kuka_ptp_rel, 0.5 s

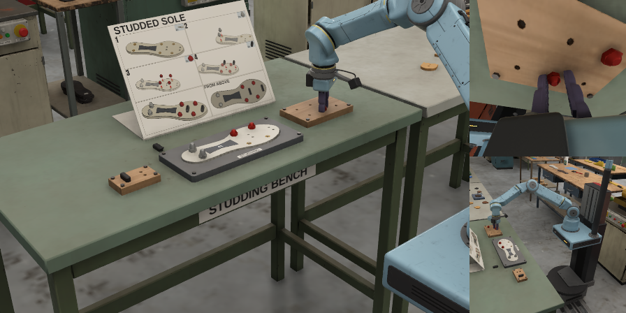R joints 29 59 37 69 -56 74 -40, 690 -127 911, 0 -1 -100, 50 -87 1, 22. Torso joints 527. Base. Camera -480 1065 1608, 71 -54 -45, -62 -79 -3

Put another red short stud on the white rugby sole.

GRIP(0.0)
